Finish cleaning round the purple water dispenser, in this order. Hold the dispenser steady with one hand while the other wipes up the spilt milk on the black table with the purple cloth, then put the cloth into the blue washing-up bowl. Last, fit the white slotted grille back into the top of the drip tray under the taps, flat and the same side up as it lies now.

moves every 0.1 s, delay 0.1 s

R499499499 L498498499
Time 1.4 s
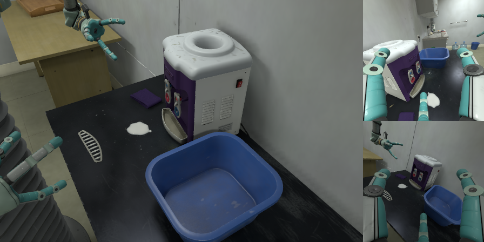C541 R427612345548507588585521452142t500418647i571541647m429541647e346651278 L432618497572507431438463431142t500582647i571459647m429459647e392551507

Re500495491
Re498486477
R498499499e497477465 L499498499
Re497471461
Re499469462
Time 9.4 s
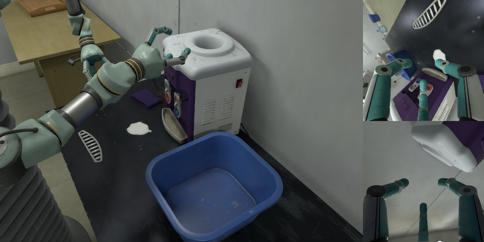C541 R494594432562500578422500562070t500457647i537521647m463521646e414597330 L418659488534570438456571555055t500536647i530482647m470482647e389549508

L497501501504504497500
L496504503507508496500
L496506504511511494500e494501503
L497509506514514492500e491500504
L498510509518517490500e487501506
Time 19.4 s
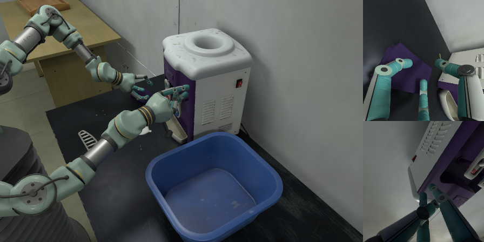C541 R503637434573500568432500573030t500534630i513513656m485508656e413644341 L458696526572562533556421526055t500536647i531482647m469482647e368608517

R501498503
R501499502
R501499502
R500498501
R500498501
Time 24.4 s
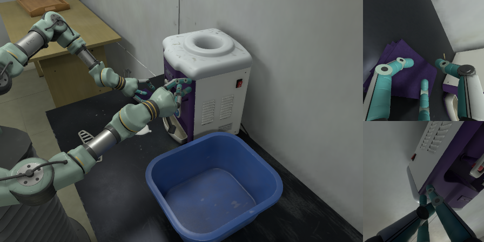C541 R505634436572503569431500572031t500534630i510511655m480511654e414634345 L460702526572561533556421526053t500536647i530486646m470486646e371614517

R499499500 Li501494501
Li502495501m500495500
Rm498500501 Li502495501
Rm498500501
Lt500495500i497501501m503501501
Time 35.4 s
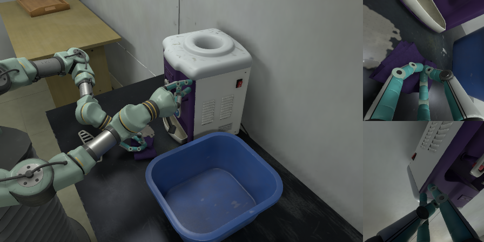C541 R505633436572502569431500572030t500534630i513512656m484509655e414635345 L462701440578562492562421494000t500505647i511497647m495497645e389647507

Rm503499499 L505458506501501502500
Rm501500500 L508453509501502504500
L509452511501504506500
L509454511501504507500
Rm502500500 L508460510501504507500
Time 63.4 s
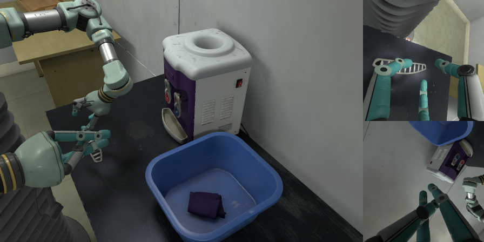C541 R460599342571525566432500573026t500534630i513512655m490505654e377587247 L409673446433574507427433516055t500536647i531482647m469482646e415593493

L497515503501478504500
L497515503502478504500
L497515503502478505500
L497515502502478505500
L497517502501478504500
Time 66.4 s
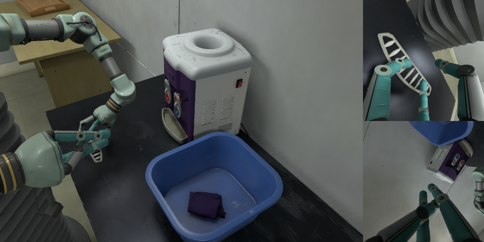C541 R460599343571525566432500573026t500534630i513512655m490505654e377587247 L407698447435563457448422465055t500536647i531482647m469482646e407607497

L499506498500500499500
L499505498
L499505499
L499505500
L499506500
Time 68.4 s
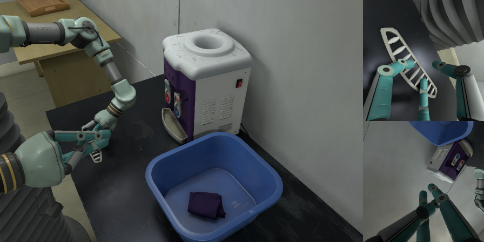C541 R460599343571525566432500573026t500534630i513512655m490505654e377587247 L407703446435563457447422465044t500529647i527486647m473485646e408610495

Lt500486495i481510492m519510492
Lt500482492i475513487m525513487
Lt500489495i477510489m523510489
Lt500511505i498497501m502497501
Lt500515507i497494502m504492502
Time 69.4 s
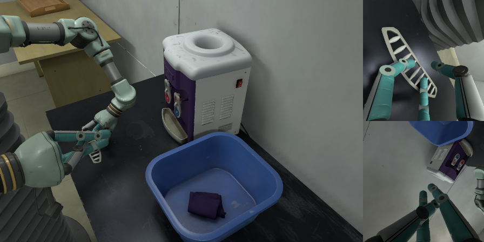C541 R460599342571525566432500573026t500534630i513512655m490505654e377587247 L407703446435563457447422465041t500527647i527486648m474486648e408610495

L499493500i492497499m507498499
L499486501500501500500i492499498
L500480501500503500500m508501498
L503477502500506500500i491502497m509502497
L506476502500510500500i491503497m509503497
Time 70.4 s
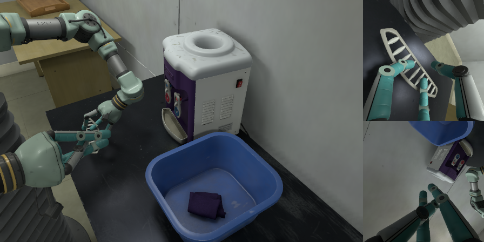C541 R460599343571525566432500573026t500534630i513512655m490505654e377587247 L411690449427563474441422479042t500527647i526485647m473485647e412604493

L512492505500522500500m513503496
L512495505500522500500i487504495m513503495
L513497505500522500500i486503495m514503495
L512499505501523500500
L512499505501523500500i485502495m515503495
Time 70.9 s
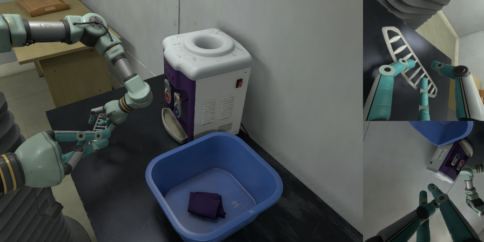C541 R460599342571525566432500573026t500534630i513512655m490505654e377587247 L417687452422563500437422501041t500527647i527487647m474486647e420603485

L512499505500523500500i484502495
L513499505500522500500m516503495
L512499505500522500500i483502495
L512499505500523499500i482502494m517503494
L512499505500523500500m518503494
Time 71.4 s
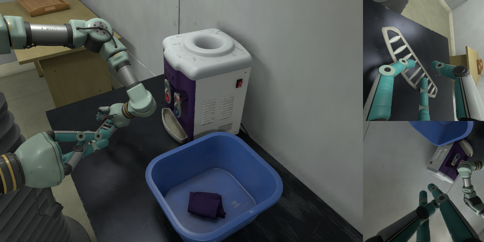C541 R460599342571525566432500573026t500534630i513512655m490505654e376587247 L424687455427563527441422522041t500527647i526487647m474486647e426604476

L512499505500523500500i481502494
L513499505500522500500m519503494
L513499505500522499500i480502493m519503493
L512499506500522499500m520503493
L512499505500523500500i479503493
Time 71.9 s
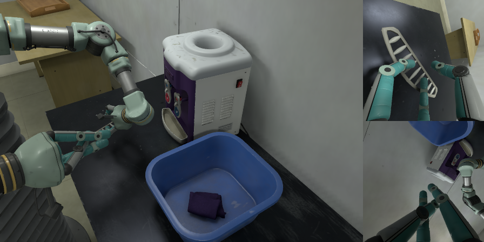C541 R460599342571525566432500573026t500534630i513512655m490505654e376587247 L430687459441563551453422542041t500527647i526487647m474486647e430605470

L512499506500523500500m521504493
L512499505500522500500i478503493m522504492
L512499506501522499500i478503492
L512500505500522499500i477503492
L512500505500523500500m523504491
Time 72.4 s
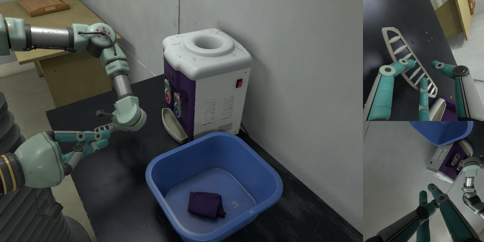C541 R460599342571525566432500573026t500534630i513512655m490505654e376587247 L437687462465563569471422556041t500527647i526486647m474486647e430605468

L512500506500523500500i476503491
L512499506500522500500m524504491
L512499506500522500500i475503490m525504490
L512499506500522500500
L512499506500523500500i474503490
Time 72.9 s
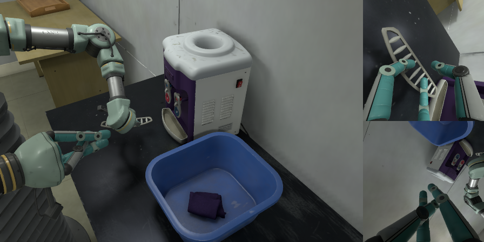C541 R460599342571525566432500573026t500534630i513512655m490505654e376587247 L444688465490563577493422563041t500527647i526486647m474486647e429607470

L512500506500523499500i474503489m526504489
L512500506500522499500i473503489
L512500506500522499500m527504489
L512499506500522500500i472503488
L512499506500523500500m528504488
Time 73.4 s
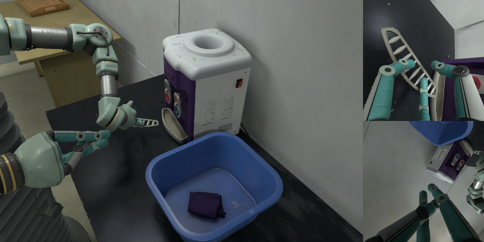C541 R460599342571525566432500573026t500534630i513512655m490505654e376587247 L451688467518563575515423562041t500527647i526486647m474486647e425608476

L512499506500523500500i471504488
L512500506500523500500i471504487m529504488
L512500506500522499500m530504487
L512499505500522499500i470504487
L512499505500523500500i470504486
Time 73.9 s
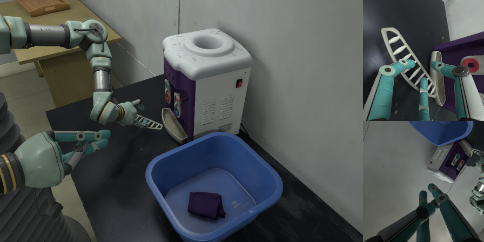C541 R460599342571525566432500573026t500534630i513512655m490505654e376587247 L458689470543563565535422553041t500527647i526486647m474486647e419609485

L512500506500523500500i469504486m531505486
L513500506500523500500i469505485
L512500506500523500500i468505485m532505486
L512499506500522500500m532505485
L511499506499521500500i467505484m533505485
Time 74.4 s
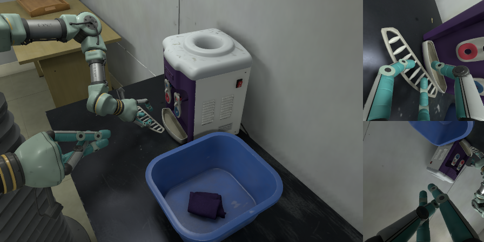C541 R460599342571525566432500573026t500534630i513512655m490505654e377587247 L465690472562563546551423537041t500527647i526486647m474486647e412605493

L510499505499518500500
L507498504500514499500m534505484e488496511
L505498502500509499500i466505483e491500507
hold
Li465505482m535505483
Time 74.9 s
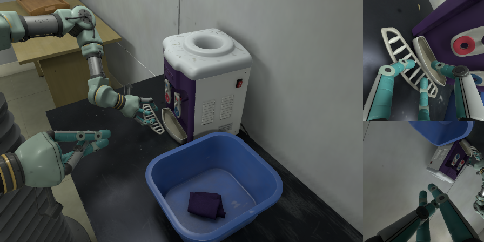C541 R460599343571525566432500573026t500534630i513512655m490505654e377587247 L469690473571563531558422525041t500527647i526486647m474486647e406602499

hold
Lm536506482
Li464506481
Lm537506482
L502498499m537506481
L506498497
L513498495i463506480m538506480
L518498493
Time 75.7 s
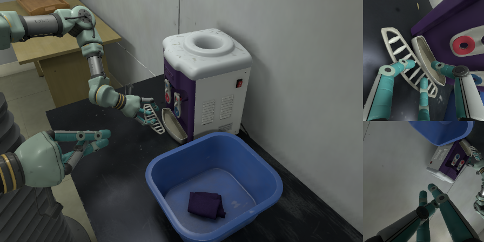C541 R460599343571525566432500573026t500534630i513512655m490505654e377587247 L470690473571563531558422525041t500527647i526486647m474486647e406602499

L523499491501500500500m539506480
L526499490i462506480m539506479
L527499491
L526499494m540506479
L523501497i461506479
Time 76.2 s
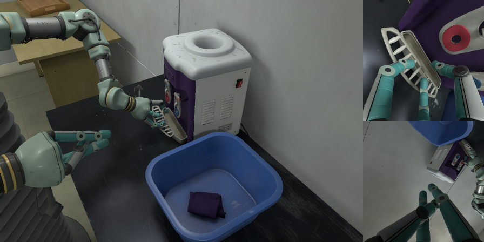C541 R460600342571525566432500573026t500534630i513512655m490505654e377587247 L479690470571563531558422524041t500527647i526486647m474486647e412603494

L519502501m540506478
L514502503m541506478
L511501504i460506479
L507501503
L504500502i460506478
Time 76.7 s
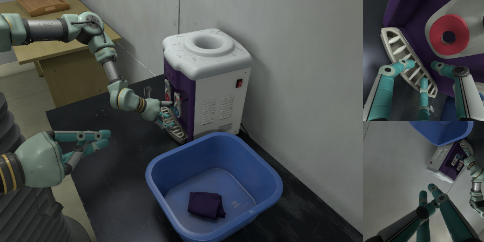C541 R460599342571525566432500573026t500534630i513512655m490505654e377587247 L489691470571563531558422524041t500527647i526486648m474486647e415604490

hold
L500499500i459506478
Lm542506478
hold
hold
Li459506477m542505477
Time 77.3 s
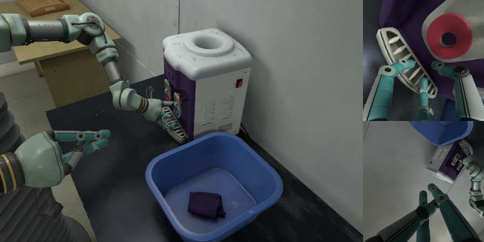C541 R460599342571525566432500573026t500534630i513512655m490505654e376587247 L491692470571563531558422524041t500527647i526486648m474486647e416604489

L498501500501500501500
L498503500i458506477
L498505499
L499505499
L499505499
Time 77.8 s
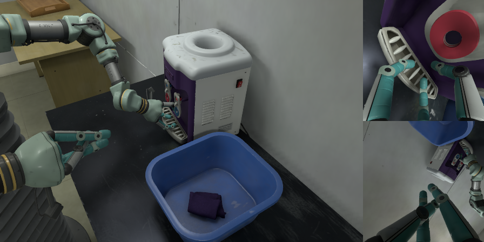C541 R460599342571525566432500573026t500534630i513512655m490505654e377587247 L491693471571563532559423524042t500527647i526486648m474485648e416605489

L498505499i458505477
L499498500
hold
L499498500
Lm542505477
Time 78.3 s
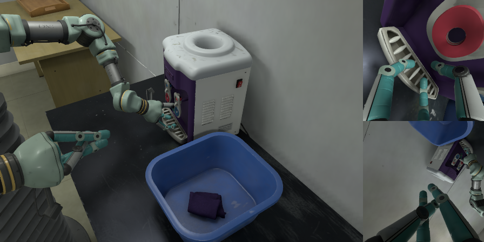C541 R460599342571525566432500573026t500534630i513512655m490505654e377587247 L491694470571563532559423524041t500527647i526486647m474486647e416605489

Li457504477
hold
hold
L499499499i457504477
hold
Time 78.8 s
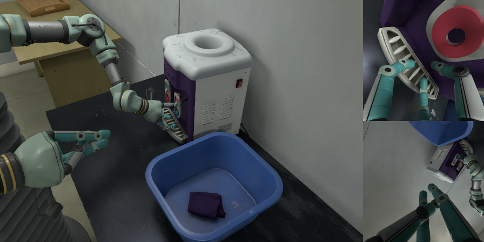C541 R460599342571525566432500573026t500534630i513512655m490505654e377587247 L491694471571563532559423524042t500527647i526486648m474485647e416605489

L499500498
L499501498
Li457503477
L499500498
hold
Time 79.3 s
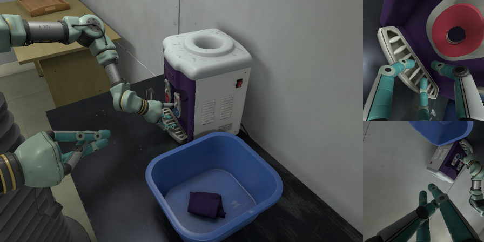C541 R460599342571525566432500573026t500534630i513512655m490505654e377587247 L491694470571563532559423523041t500527647i526486648m474485647e416606488

L499500499
hold
Li456502476
Lm543504477
hold
hold
L499499499
L499498499
L499497499i456502476
L500497499i456502476
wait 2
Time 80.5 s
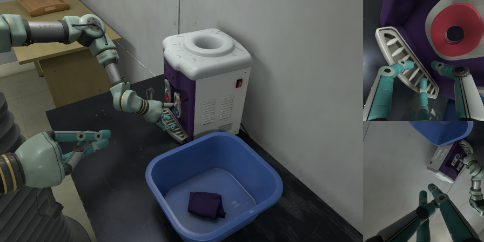C541 R460600342571525566432500573026t500534630i513512655m490505654e377587247 L491694470571563532559423524043t500527647i525482648m473484648e416605489

Li457506476
hold
Li458507476
hold
L498500499i458508476
L498502499i458508477
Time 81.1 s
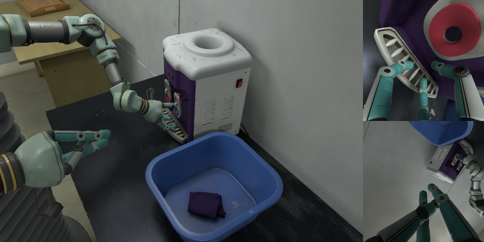C541 R460599343571525566432500573026t500534630i513512655m490505654e377587247 L491693470571563532559423523043t500527647i525482648m473484648e417605489

L498503499i459509477
L499504499
hold
Li459508477
Li459508477m543505476
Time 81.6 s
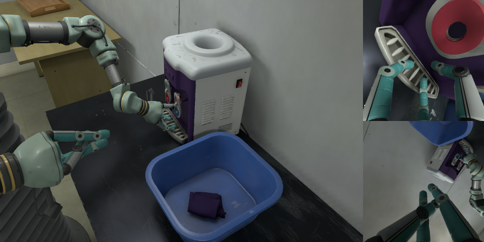C541 R460599342571525566432500573026t500534630i513512655m490505654e377587247 L491694470571563532559422523042t500527647i526483648m474485648e417606488

L499502501
Li459508477
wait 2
Lt500507500i503498500m497498500
Li504497500m496497500
Li506496500m494496500
Li506495501m493495501
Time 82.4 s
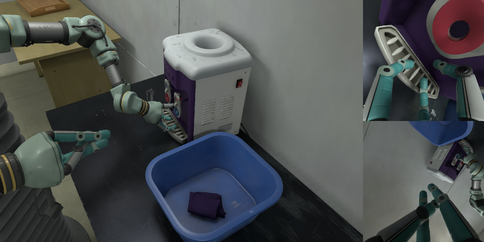C541 R460599342571525566432500573026t500534630i513512655m490505654e377587247 L491695470571563532559423524048t500533647i528484647m473485647e417606488

L498500500
Li503496502m496495502
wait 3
L498499501i498501500m502500500
L498497500i499500500m501500500
L496493500t500501500i501499500m499499500
L493488498t500503500i503498500m497498500
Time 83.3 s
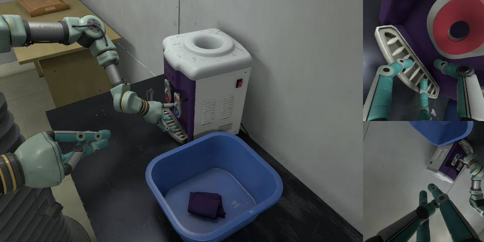C541 R460600342571525566432500573026t500534630i513512655m490505654e377587247 L491695470571563531559423524051t500534647i529483648m471484648e417606488

L486484495t500501500i504498499m496498499
L479482491i501500499m498499499
L470479488i499501499m501500499
L461477484
L454474481i499501499m502500499
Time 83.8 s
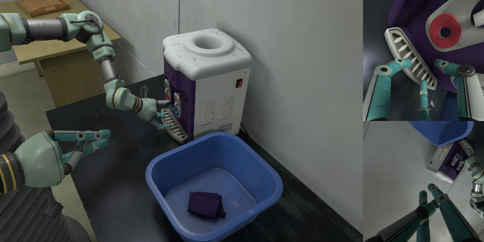C541 R460599342571525566432500573026t500534630i513512655m490505654e376587247 L486689468571563531559423524056t500535647i532481648m468482648e414603492

L450473479i499501499
L450473479
L453474480e495498505
L462479484
L473485489
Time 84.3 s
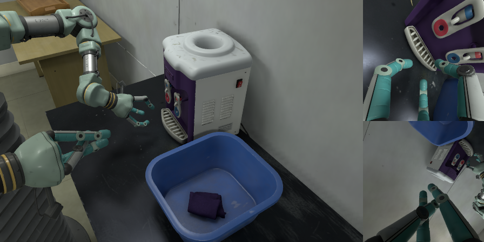C541 R460599342571525566432500573026t500534630i513512655m490505654e377587247 L463677459571564531559423524053t500535647i530483647m470483647e408602498

L485492494
hold
L498498499
hold
hold
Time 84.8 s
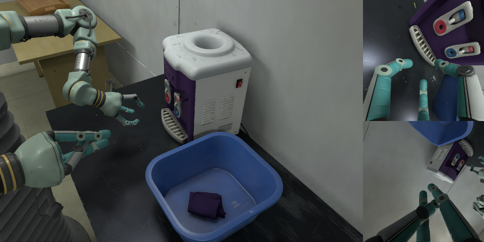C541 R460599342571525566432500573026t500534630i513512655m490505654e377587247 L456674456571563531559423524053t500535647i530483647m470483647e407602498

hold
hold
hold
hold
hold
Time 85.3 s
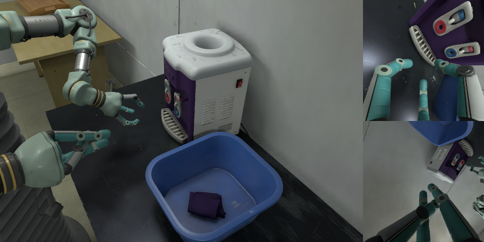C541 R460599342571525566432500573026t500534630i513512655m490505654e377587247 L456674456571563531559423524053t500535647i530483647m470483647e407602498

hold
hold
hold
hold
hold
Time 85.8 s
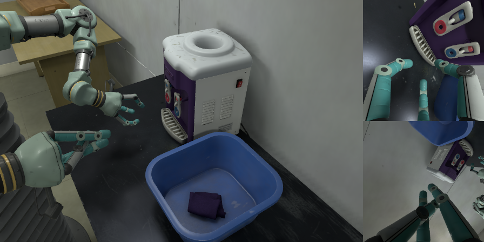C541 R460599342571525566432500573026t500534630i513512655m490505654e377587247 L456674456571563531559423524053t500535647i530483647m470483647e407602498

done
